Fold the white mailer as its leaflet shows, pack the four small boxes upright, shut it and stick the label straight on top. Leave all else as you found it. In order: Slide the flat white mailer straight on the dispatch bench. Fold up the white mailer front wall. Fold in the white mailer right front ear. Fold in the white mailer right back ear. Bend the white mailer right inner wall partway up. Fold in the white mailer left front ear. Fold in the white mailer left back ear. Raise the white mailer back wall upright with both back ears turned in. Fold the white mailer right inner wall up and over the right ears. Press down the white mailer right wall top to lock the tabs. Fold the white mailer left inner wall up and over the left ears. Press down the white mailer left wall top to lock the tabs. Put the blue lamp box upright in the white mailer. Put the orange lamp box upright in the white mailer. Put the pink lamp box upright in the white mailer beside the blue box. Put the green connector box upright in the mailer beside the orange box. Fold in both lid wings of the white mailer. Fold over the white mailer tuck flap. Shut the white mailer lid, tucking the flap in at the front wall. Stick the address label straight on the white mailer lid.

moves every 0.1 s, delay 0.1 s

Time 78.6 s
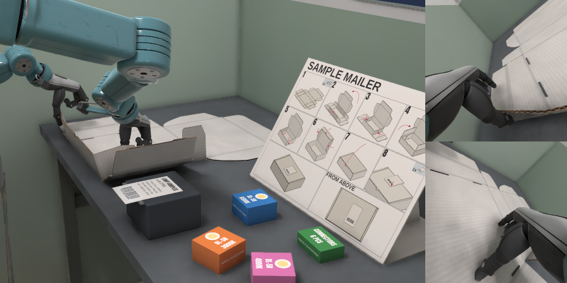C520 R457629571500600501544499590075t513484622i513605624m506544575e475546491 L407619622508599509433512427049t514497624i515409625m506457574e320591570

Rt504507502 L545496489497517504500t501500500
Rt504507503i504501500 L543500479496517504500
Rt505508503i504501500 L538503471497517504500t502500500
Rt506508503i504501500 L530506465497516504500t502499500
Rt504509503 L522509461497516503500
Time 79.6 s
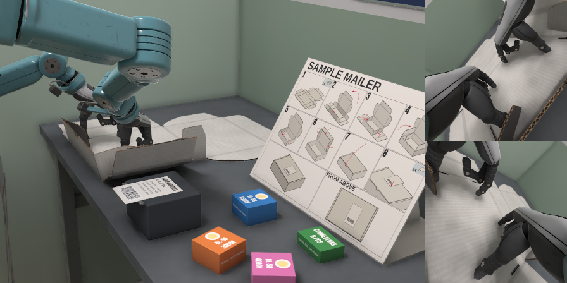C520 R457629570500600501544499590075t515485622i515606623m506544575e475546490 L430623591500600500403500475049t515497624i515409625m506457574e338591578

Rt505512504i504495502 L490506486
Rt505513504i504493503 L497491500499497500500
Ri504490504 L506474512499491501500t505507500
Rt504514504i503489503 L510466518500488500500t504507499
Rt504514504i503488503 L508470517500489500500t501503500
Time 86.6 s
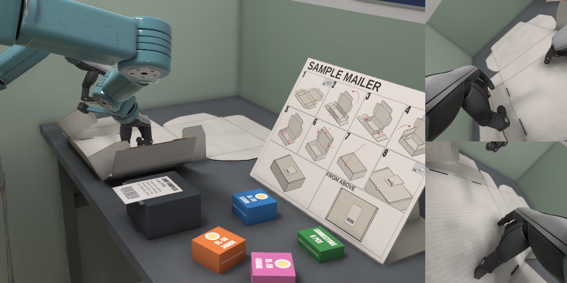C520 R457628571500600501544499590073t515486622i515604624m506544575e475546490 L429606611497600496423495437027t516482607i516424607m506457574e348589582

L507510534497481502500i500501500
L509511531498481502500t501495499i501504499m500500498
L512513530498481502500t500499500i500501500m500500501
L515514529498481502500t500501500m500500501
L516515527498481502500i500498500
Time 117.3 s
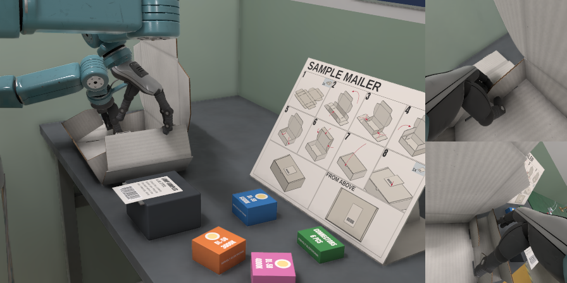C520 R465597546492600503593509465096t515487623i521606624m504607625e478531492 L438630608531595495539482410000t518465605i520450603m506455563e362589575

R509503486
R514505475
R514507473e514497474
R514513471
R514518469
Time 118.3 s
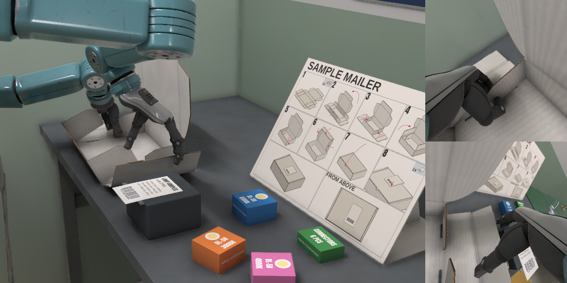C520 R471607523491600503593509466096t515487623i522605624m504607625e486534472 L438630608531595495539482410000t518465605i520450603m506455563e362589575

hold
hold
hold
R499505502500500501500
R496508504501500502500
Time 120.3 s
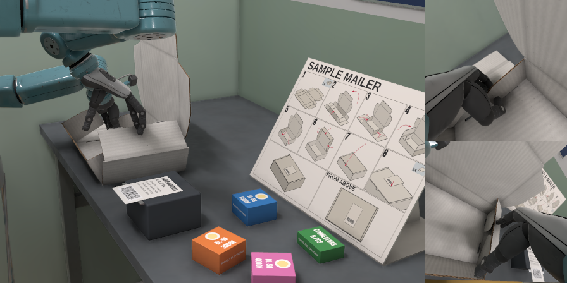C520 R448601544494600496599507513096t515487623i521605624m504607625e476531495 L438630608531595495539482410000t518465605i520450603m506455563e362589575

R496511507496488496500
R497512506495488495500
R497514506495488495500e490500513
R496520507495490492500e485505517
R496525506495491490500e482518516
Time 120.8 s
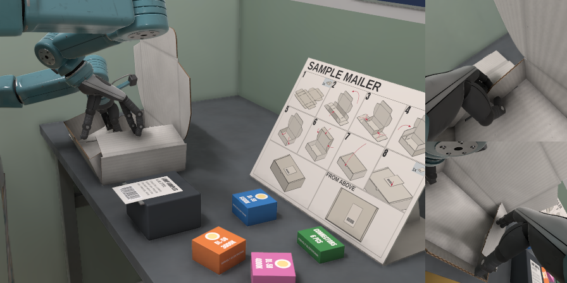C520 R446605548504599488594501535096t515487623i521605624m504607625e472531501 L438630608531595495539482410000t518465605i520450603m506455563e362589575

R498521501498489491500i502501499e491520505
R502514495501485493500
R506509492502482495500
R507508492502481497500i502502499e513499485
R508507493501482499500e516504479
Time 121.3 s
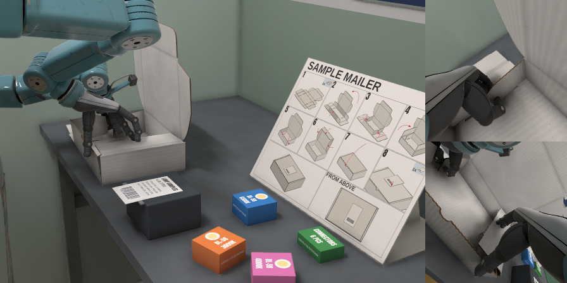C520 R446612547524597491582485555096t515487623i521604625m504606625e469535503 L438630608531595495539482410000t518465605i520450603m506455563e362589575

R509506494501484500500e517505477
R509504496500488500500t499501500e514504480
R508502498499492501500i502503498e511503483
R505499500494498506500t495503501i501504498e510504483
R503495501488502511500i501505497e509500487
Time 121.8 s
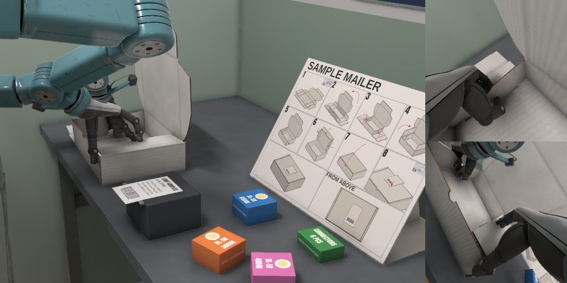C520 R449613545527596499565482574096t520486622i521604625m504606625e475537494 L438630608531595495539482410000t518465605i520450603m506455563e362589575

R503493502485502513500t494504501i501506497
R504492503486501513500t495504501i501506497 L500515498
R503495502491500509500m500497501
R502500501t501500500i500502499
Rt503499500i499500500m500496501
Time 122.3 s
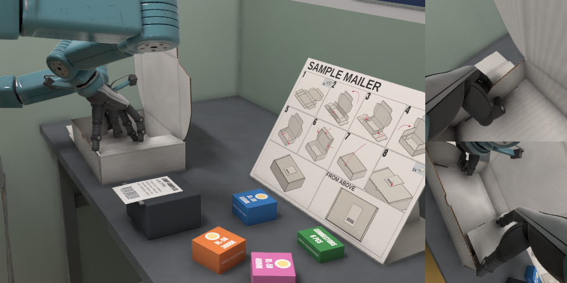C520 R449609545509597479567509574096t512489623i522607624m504609625e479534490 L438630608531595495539482410000t518465605i520450603m506455563e362589575

Rt503498500i499500500
Rm500495501
Re500515493
Re500530486
R501503500m500496501e498537484
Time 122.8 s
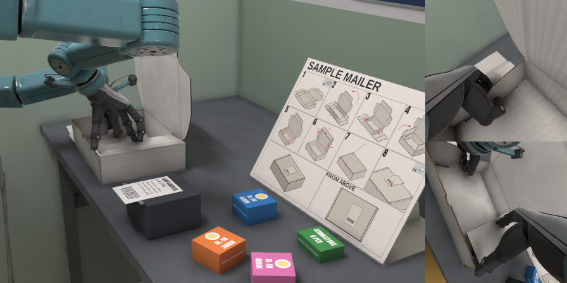C520 R449609545509597479567510574096t515488623i521604625m504607625e479536489 L438630608531595495539482410000t518465605i520450603m506455563e362589575

Rm500496501e495537485
Re493536485
Rm500496501e490535486
Re488534487
Re490525490
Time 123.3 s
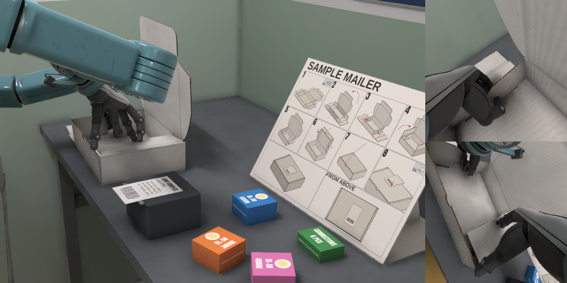C520 R449609545509597479567510574096t515488623i521604625m504606625e476554482 L438630608531595495539482410000t518465605i520450603m506455563e362589575

hold
hold
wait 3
R502503499t500503501i500499500m501497500
R504503498499497501500t500510502i500495501m500495500
R506502497498493502500t500509501m500495500
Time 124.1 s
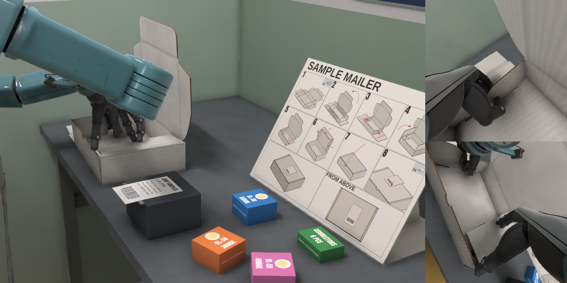C520 R449609545509597479566510574096t516489624i521602625m504606625e474560479 L438630608531595495539482410000t518465605i520450603m506455563e362589575

R506502496497491502500m500495500
R507502496497490502500t499504500m500494500
R508502496498487501500t499504500i500501499m500494500
R510503496499483501500t500505500i500503499m500494500
R511504497500482502500t500504500i500505499m500494501
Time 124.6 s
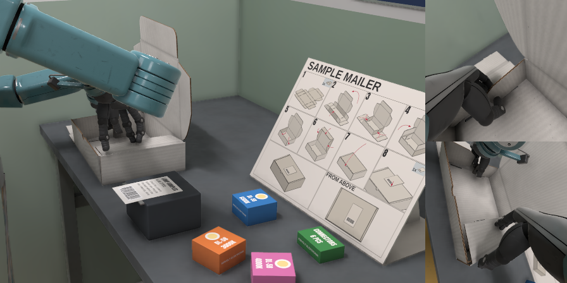C520 R452609543512597479549513586083t515500625i522598626m504597625e478557474 L438630608531595495539482410000t518465605i520450603m506455563e362589575

R512504499501482504500t500504500m500494501
R512504500502482505500t500505500m500495500
R512504500503482505500i499503499m500495500
R511505500503482505500t500504500m500495500
R511505501503482506500t500504500m499495500e507488483
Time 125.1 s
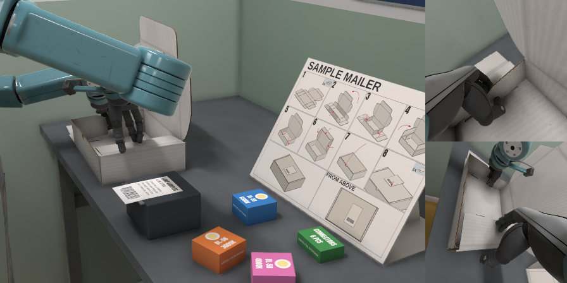C520 R457609543511599487516511598075t515507624i521604625m505589625e482553462 L438630608531595495539482410000t518465605i520450603m506455563e362589575

R511505502502482506500t500504500m499495500
R511505503502482506500t500503500m500495501
R510506504501482506500t500503500m500495501
R509506504501482507500t500503500m500496501
R507510505500485508500t500503500m499496501
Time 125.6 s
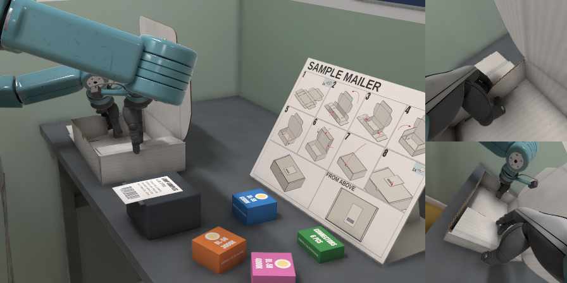C520 R460610545503600495481506598065t515511625i521604625m505579625e485547457 L438630608531595495539482410000t518465605i520450603m506455563e362589575

R505514505499490509500t500503500m499496501
R503516503500495506500t500503500m500497501
R502516501502498503500m500497501
R501516500502500502500t500503500m500498501
R501515499501500501500m500498502
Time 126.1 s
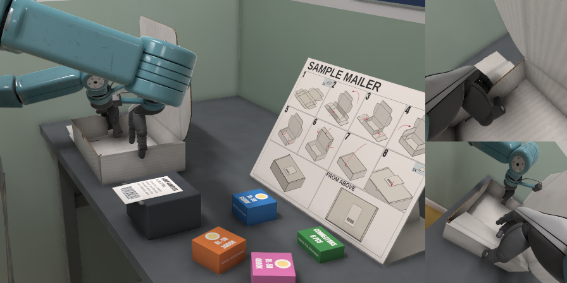C520 R461614547494600499468499595057t515515625i521604625m504569624e485548458 L438630608531595495539482410000t518465605i520450603m506455563e362589575

R501514499t500498500m500503502 L500513498
R502514498t500505499i500495501m500501500 L500511498
R501514498i500495502 L500509498
R501513497497501500500 L501507498
R501511497496501500500 L501506498
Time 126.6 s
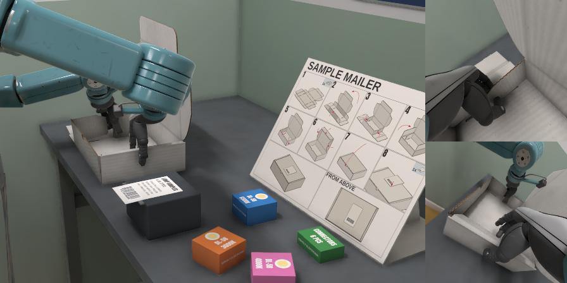C520 R462619547493600500468498595052t515518624i521600626m504571624e484551457 L438630608530595494539482410000t518465605i520450604m506455563e362589575

R502511497496500499500 L500504498
R502510496496500499500 L500503498
R501509496496500499500 L501501498
R501508496
R501507496497500499500
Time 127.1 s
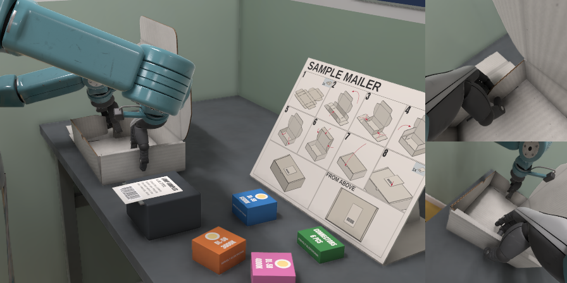C520 R462622546494600495468503595050t515521624i521599626m504571624e484552458 L438629608529595494539482410000t518465606i520450605m506455563e363589575

R502506496
R502505497t500502500i500498500m500497500
R502505496501500501500
R501504496503500502500i500498500
R501503496505500502500t500503500i500498500m500497500
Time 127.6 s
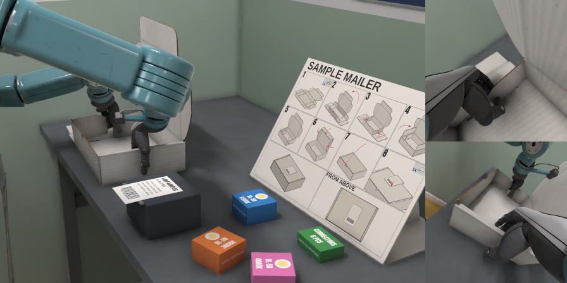C520 R463624544494600495468503595046t515522624i521597626m504570624e483552458 L438629608529595494539482410000t518465606i520450605m506455563e363589575

R501502495507501503500t500504499i500497500m500496500
R501502495510501504500t500505499i500497500m500495500
R501502496510500503500t500505499i500496500
R501501498506500502500t500505499i500496500m500494499
Rt501506499i500496500m500493498
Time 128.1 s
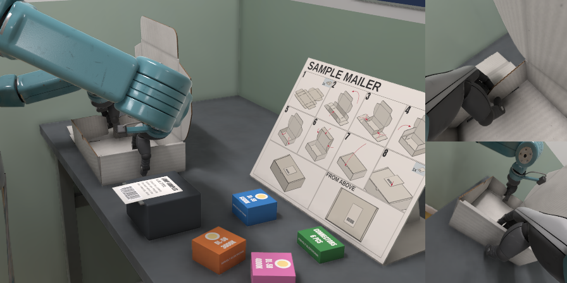C520 R463624543489599510468487594037t515528623i521592626m504568625e482555450 L438629608529595494539482410000t517465606i520450605m506455563e363589575

Rt501506499i500496500m500492498
R500500500t501506499i500495500 L500500500500500500500
Rt500507499i500495500m500492498 Li502511493
Rt501509498i500495500m500490498
Rt501511498i500495500
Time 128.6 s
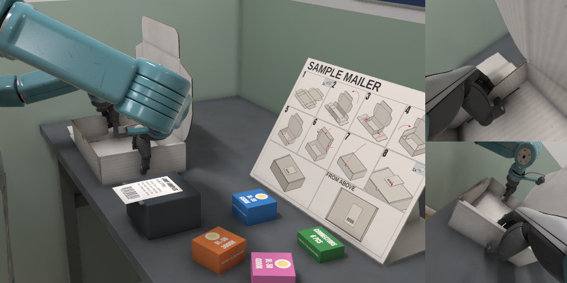C520 R463624543489599511468486594030t516531623i520585626m504566625e482555450 L438629608530595494539482409000t517465606i520450606m506455563e363589575

Rt501513497i500495500m500488497
R500501501499500500500t501515496i500494499m501487496
R498502502494500498500t502518495i500493499m501484496
R496503504488501496500t501514496i500498499m501485496
R496504505485501495500t501510498i500503500m500487497
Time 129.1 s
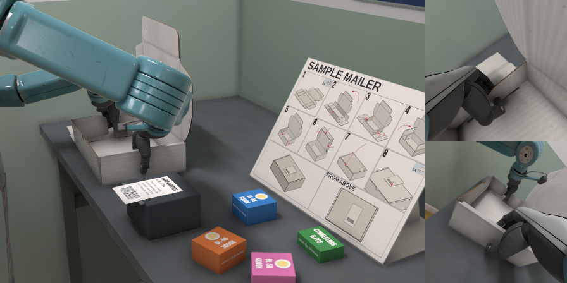C520 R463624544491599505468492594024t515531624i520575625m504565627e483554451 L438629608529595494539483409000t517465606i520450606m506455563e363589575

R496506505486501496500t501508498i500507500m500490497
R497506502491500497500t501508498i500507500m500492498
Rt501508498i501506500m500494499
Rt501508498
Rt501507499i500503500m500495499
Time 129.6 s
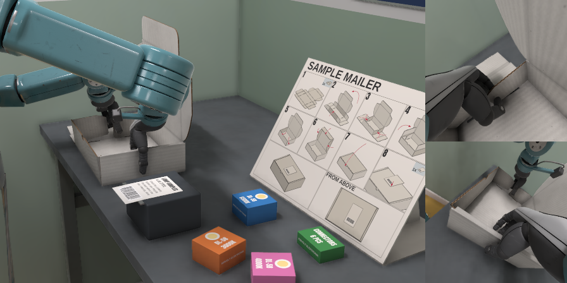C520 R462624545497600491468507594033t515525625i521584625m504561626e483552460 L438629608529595494539483409000t517465606i520450606m506455563e363589575

Rt501510498i500501500
R500505498498501501500t502520495i500494500m500494499
R501505496t504530490i500487499m500491497
R502505495499500501500t505535486i499484498m501488496 Lt502485492i502512492
R502505495501500501500t505533487
R502505495502501501500i500495500m501484495
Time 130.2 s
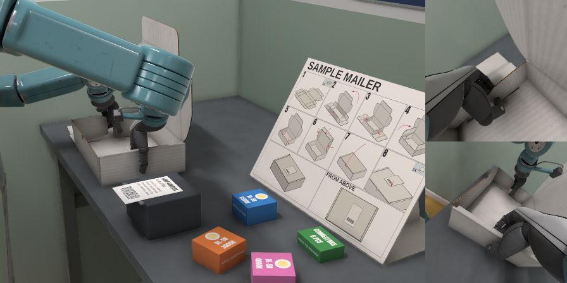C520 R463624544496600492468506594023t515530624i520571624m504564627e483552459 L438629608529595494539483409000t517465606i520450606m506455563e363589575

R501505495502501501500t504529488m500483494
R501505495505501502500t503527489m500481493
R502505494508501504500
R502505494510501505500
R502504495510501504500
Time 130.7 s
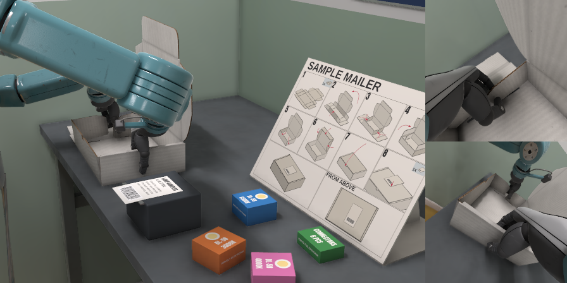C520 R463624543492600505468492594019t515534623i521568624m504567628e483554452 L438629608529595494539482409000t517465606i520450606m506455563e363589575

R502504496506501503500t504522491m501478491
hold
hold
hold
R500504500493501498500t502510497m501488496
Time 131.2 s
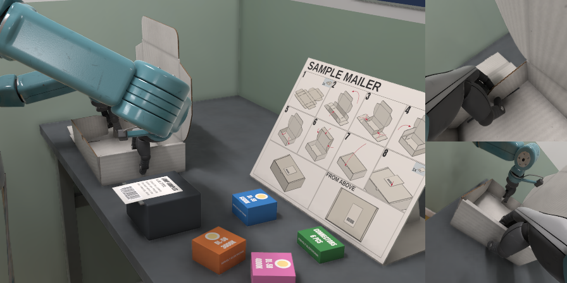C520 R463624542488598513468484593017t515536623i521568624m503568629e482556447 L438629608529595494539482409000t517465606i520450606m506455563e363589575

R500505501486501496500t500499500m500499500
R500505502483501495500i500501500m500501500
R500506501483501495500t500499500i500502500m500501500e504490526
R500506500489501496500i500501500
Ri500498500
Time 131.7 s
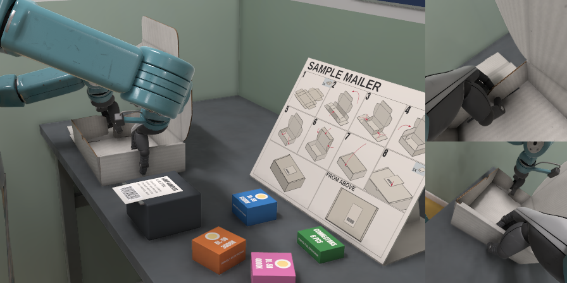C520 R463624543495600492468506595023t515533623i521570625m504570628e484552457 L438629608529595494539483409000t517465606i520450606m506455563e363589575

Ri500496500
Rt500502499i500496500
Rt501500500i500500501m500491497
Rt502510497i500494498m501488495
Rt503521493i500487496m501485494
Rt503524491i500486496
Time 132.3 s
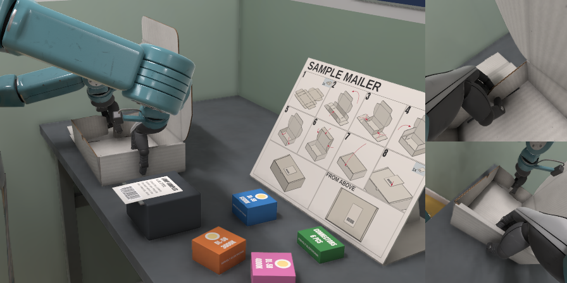C520 R463625543496600491468508595020t515533623i521566624m504569627e484551458 L438629608529595494539482409000t517465606i520450606m506455563e363589575

Rm500486495
hold
R501503498501500501500i499489496
R501503498503500501500
R501503498504501502500
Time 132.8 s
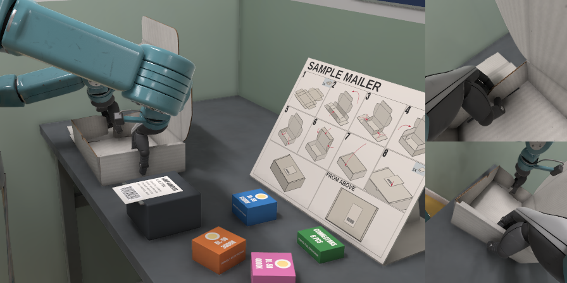C520 R463625542496600492468506595014t515536622i521563624m504566626e484551458 L438629608529595494539482409000t517465606i520450606m506455563e363589575

R501503498506501503500 Li502512491
R500502498509500503500
R500502498512500504500
R500502498513500504500
R500502499509500503500t502518493i500488496m501488496
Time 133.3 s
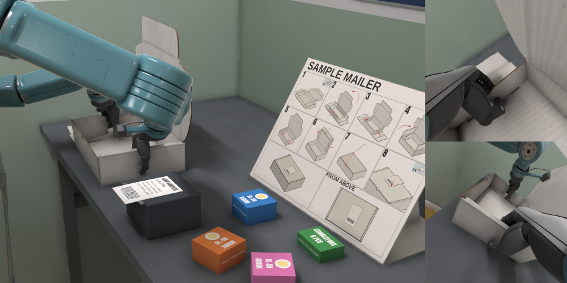C520 R463625542490599507468490594009t516540621i521563624m504564626e483554451 L438629608529595494539483409000t518465606i520450606m506455563e363589575

R500501501
Rt501514494i499488496
hold
R500500502499501499500t500511496i499492497m500493497 Lt502489495i502509494
R500499502496501498500t500504499i501497499m500498499 Lt501496498i501503498
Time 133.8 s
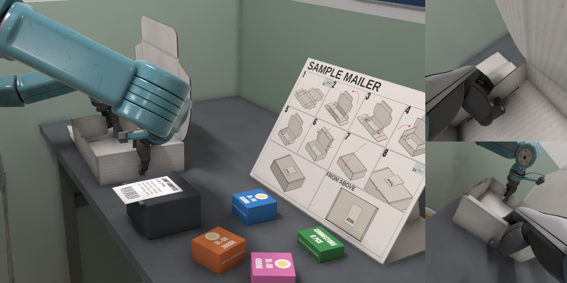C520 R463625542488599512469485594004t517542620i520560623m505562625e482556448 L438629608529595494539483410000t518465606i520450606m506455563e363589575

R499497503492500497500t500499500i501501500m500501500 Lt500501500i500499500
R499496503491500497500i501501500m500501500 Lt500501500i500499500
R500492503493500498500t500499500i500502500m500502500 Lt499502500i499498500
R500480501495500499500t500499500i500502500m500502500 Lt500503500i500497500
R500466501497500499500t500493500i500506500m500506499e508480501 Lt499506501i499492501m500500502
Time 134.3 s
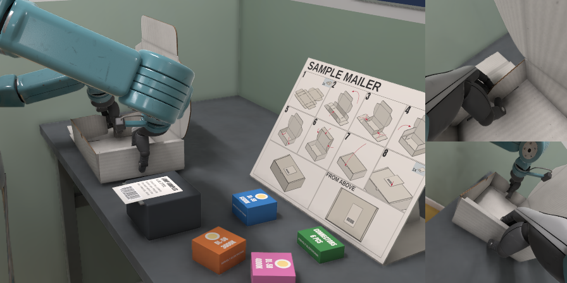C520 R463623542492600500468498595010t516539621i522563624m505565626e483553452 L438629608529595494539482410001t518467606i520448606m506455563e363589575

R500460500t499488502i500507501 Lt499510500i498486501m500500503
R500463500499500500500t499487503 Lt499512500i497482501m500502508
R500477500i500502501 Lt498508499i497485501m500502508
Lt500504500m500501507
R500499500m499500500 Lt500501500
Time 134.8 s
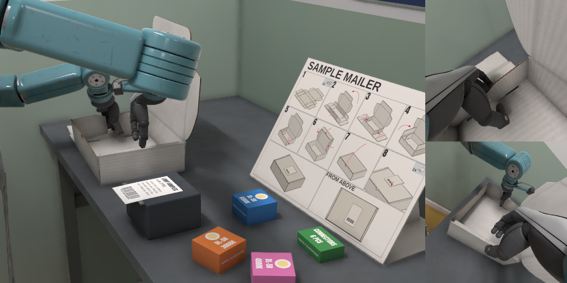C520 R463606542493600498468500595030t515525624i522570625m505570625e487544452 L438629608529595494539482409023t516480606i517428607m506457571e363589575

Li500499500
Lm500500501
hold
R499500499
L499499499
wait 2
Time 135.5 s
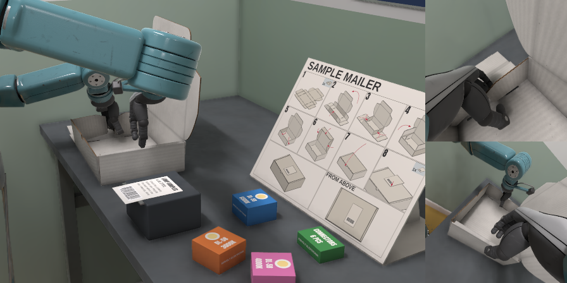C520 R463606542493600498468500595031t515524624i522570625m504570625e487544451 L438629608529595494539482409024t516481606i516426607m506457574e363589575

hold
Rt500499500i499502501m500499500
Rt500491501i498511502m500492496
Rt500479502i497520502m501481479
Rt500470500i495528499m502475461
Rt501476498i496524496m502484459
Rt500484496m501496476
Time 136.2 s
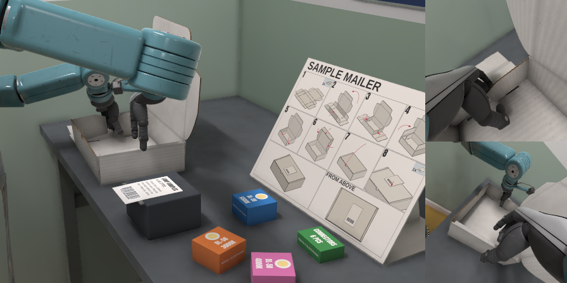C520 R463606542493600498468500595052t515504626i518591627m505549602e487544451 L438629608529595494539482409024t516481606i516426607m506457574e362589575

Rt500492498m500498491
Rm500500495
hold
hold
hold
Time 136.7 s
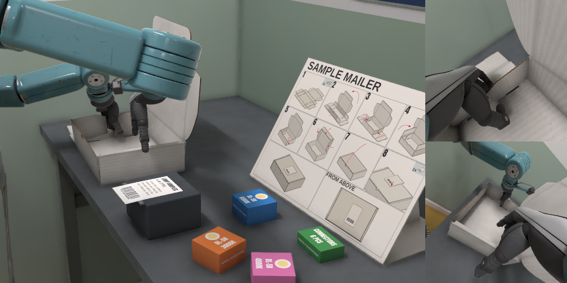C520 R463606542493600498468500595070t515487623i516601625m506544575e487544451 L438629608529595494539482409024t516481606i516426607m506457574e362589575

hold
R500516498 L500490500
R499531497 L500480500
R499532498 L500471500
R500523500 L500466500
R500517500 L500464500
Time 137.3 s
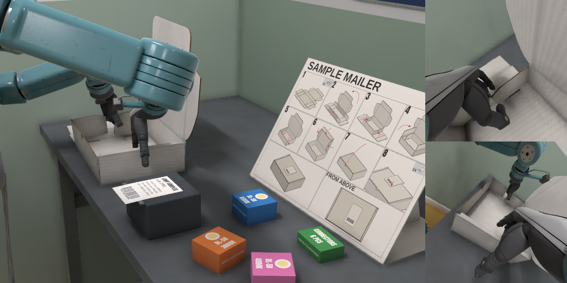C520 R463616541493600498468500595070t515487623i516601625m506544574e485548452 L438621608529595494539482409024t516481606i516426607m506457574e364588576

R500515499m500500501 L500468500
R500517498499501500500 L501481501
R501519496m500500505
R501519495m500499507
R501519494
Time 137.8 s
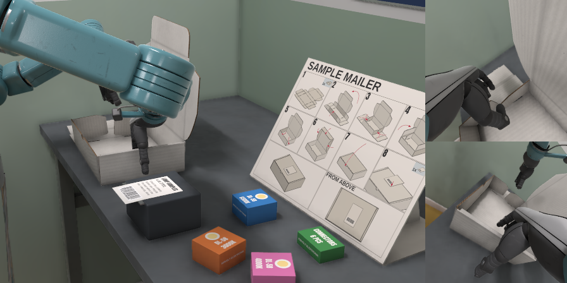C520 R462619543494600500469498595070t515487623i516601625m506543567e484551453 L438609608529595494539482409024t516481606i516426607m506457574e367586578

R502519494m500499509
Re499502502
Rm500500511
Rm500501512
Rm500501513
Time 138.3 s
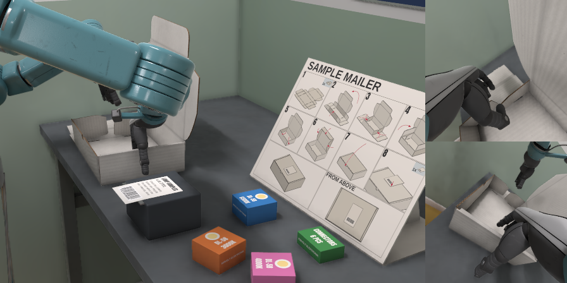C520 R462620543495600501469497595069t515487623i516601625m507542566e484550453 L438609608530595494539482409024t516481606i516426607m506457574e367586578

Rm499501514
Rm499502515
Rm499502516 L503501501
R502519493m499503516
Rm499504516
Rm499504517
Rm499505517
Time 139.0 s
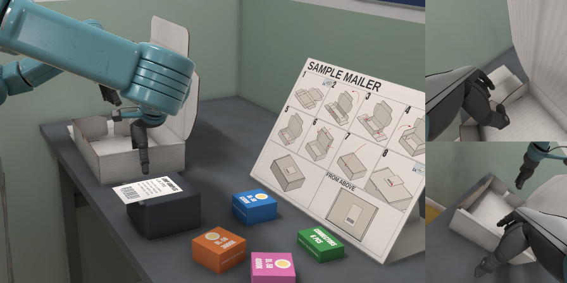C520 R463619543495600501469497595069t515487623i516601625m506541569e484550453 L438609608529595494539482409024t516481606i516426607m506457574e367586578

Rm499505518
Rm499506518
Rm499507518
Rm499508518
Rm499508519
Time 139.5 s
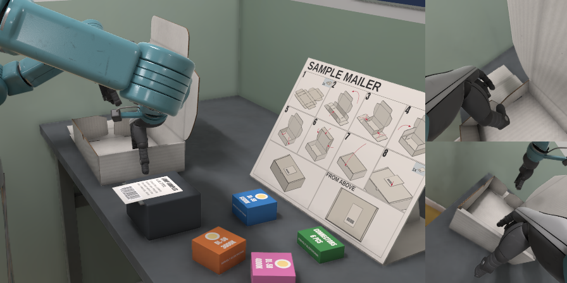C520 R463619543495600502469497595069t515487623i516601625m506541571e484550452 L438609607530595494539482409024t516481606i516426607m506457574e367586578

Rm500509519
Rm500509519
hold
Rm498509519
hold
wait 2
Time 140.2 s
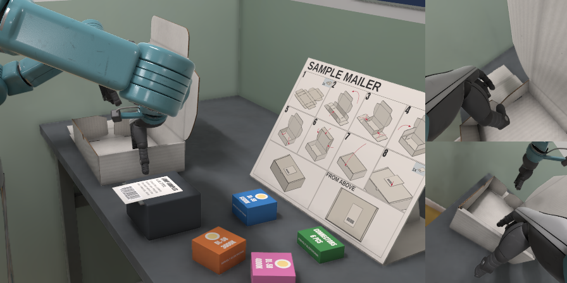C520 R463619542495600503469496595069t515487623i516601625m508542572e484550452 L438609607530595494539482409024t516481606i516426607m506457574e367586578

Rm497509519
hold
Rm498510519
hold
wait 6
Rm502509519
